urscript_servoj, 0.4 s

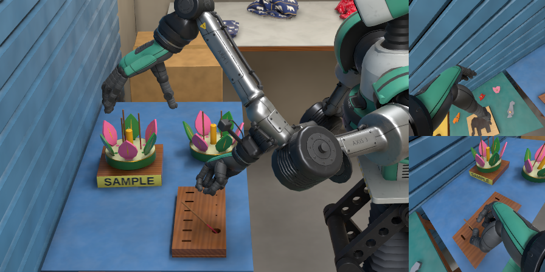R joints 20 19 -50 117 -11 -91 132, 456 -22 926, 48 51 -71, 46 -84 -28, 7, tips 18 31 106, 18 63 108, 6 44 74, -10 40 66, -22 39 59. L joints 91 41 -44 86 60 -104 30, 556 246 1306, 1 0 -100, -100 0 -1, 96, tips 15 12 123, 21 -106 124, 4 -106 125, -13 -107 122, -28 -104 102. Torso joints 335. Base. Camera 396 1381 1831, 3 -88 -47, -100 -3 -1
servoj([0.3424, 0.3369, -0.8713, 2.0364, -0.1916, -1.5904, 2.2956]) # right
rq_move(236) # right
set_thumb([0.018, 0.031, 0.106]) # right
set_index([0.018, 0.063, 0.108]) # right
set_middle([0.006, 0.044, 0.074]) # right
set_ring([-0.010, 0.040, 0.066]) # right
set_little([-0.022, 0.039, 0.059]) # right
servoj([1.5817, 0.7175, -0.7611, 1.5082, 1.0386, -1.8154, 0.5153]) # left
rq_move(0) # left
set_thumb([0.015, 0.012, 0.123]) # left
set_index([0.021, -0.106, 0.124]) # left
set_middle([0.004, -0.106, 0.125]) # left
set_ring([-0.013, -0.107, 0.122]) # left
set_little([-0.028, -0.104, 0.102]) # left
set_torso([0.335])
set_base([0.000, 0.000, 0.0000])

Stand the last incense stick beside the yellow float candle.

servoj([0.5507, 0.3831, -0.7197, 1.8923, 0.4215, -1.5727, 1.7485]) # right
set_thumb([0.017, 0.031, 0.106]) # right
set_middle([0.006, 0.043, 0.074]) # right
set_little([-0.021, 0.039, 0.059]) # right
servoj([1.5806, 0.7180, -0.7615, 1.5083, 1.0384, -1.8146, 0.5150]) # left
set_base([0.000, 0.000, -0.0001])
